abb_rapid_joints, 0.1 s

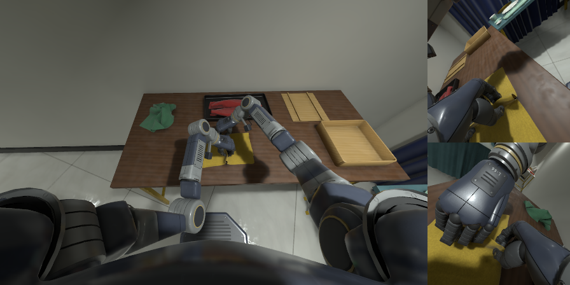R joints 12 54 -53 40 78 -77 -82, 551 -51 25, -5 0 -100, -8 100 1, 2, tips 16 42 122, 21 56 124, 4 62 124, -13 57 122, -28 59 109. L joints -55 31 50 75 13 -88 -78, 445 -60 26, 0 -1 -100, -9 100 -1, 1, tips 15 -42 122, 21 -58 124, 4 -60 124, -13 -56 122, -27 -59 109. Torso joints 646. Base. Head 0 57. Camera 104 -1 674, 54 0 -84, 0 -100 0
T_ROB_R: MoveAbsJ [12.2,53.5,-53.1,40.5,78.2,-77.0,-81.7], vmax, fine, tool0;
T_ROB_R: g_MoveTo 2.2;
T_ROB_R: Set_thumb [16.1,41.8,121.9];
T_ROB_R: Set_index [21.4,56.3,124.1];
T_ROB_R: Set_middle [4.3,61.7,123.8];
T_ROB_R: Set_ring [-12.8,56.6,121.6];
T_ROB_R: Set_little [-27.6,58.8,109.4];
T_ROB_L: MoveAbsJ [-54.8,31.3,50.2,75.2,13.3,-87.5,-77.6], vmax, fine, tool0;
T_ROB_L: g_MoveTo 1.4;
T_ROB_L: Set_thumb [15.4,-42.3,121.9];
T_ROB_L: Set_index [21.3,-57.8,124.3];
T_ROB_L: Set_middle [4.3,-59.6,124.3];
T_ROB_L: Set_ring [-12.8,-56.2,122.2];
T_ROB_L: Set_little [-27.5,-58.6,109.4];
Set_torso [646.3];
Set_base [0.0,0.0,0.0];
Set_head [0.1,57.2];

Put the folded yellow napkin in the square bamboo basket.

T_ROB_R: MoveAbsJ [12.9,53.9,-53.0,42.5,78.0,-78.1,-80.1], vmax, fine, tool0;
T_ROB_R: g_MoveTo 0.0;
T_ROB_R: Set_thumb [16.1,44.8,120.9];
T_ROB_R: Set_index [21.2,53.5,123.2];
T_ROB_R: Set_middle [4.3,61.5,123.8];
T_ROB_R: Set_ring [-12.8,56.9,121.6];
T_ROB_L: MoveAbsJ [-55.6,32.4,51.5,76.6,12.0,-89.3,-77.5], vmax, fine, tool0;
T_ROB_L: g_MoveTo 0.6;
T_ROB_L: Set_thumb [15.6,-46.6,120.3];
T_ROB_L: Set_index [21.2,-55.0,123.5];
T_ROB_L: Set_middle [4.3,-59.2,123.9];
T_ROB_L: Set_ring [-12.7,-55.8,122.1];
T_ROB_L: Set_little [-27.6,-58.3,109.4];
